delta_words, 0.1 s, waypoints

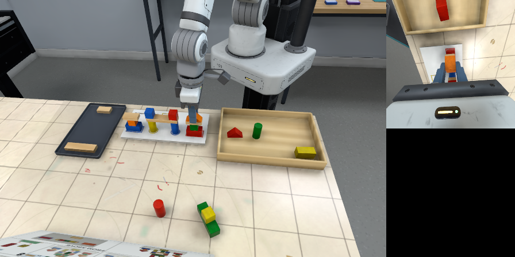R -20 477 531, 0 100 1, -14 1 -99, 24. Base. Camera 566, -3 71 71, 100 4 0

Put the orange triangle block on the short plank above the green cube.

R right 0 tipaway 0 open 10 B500500499
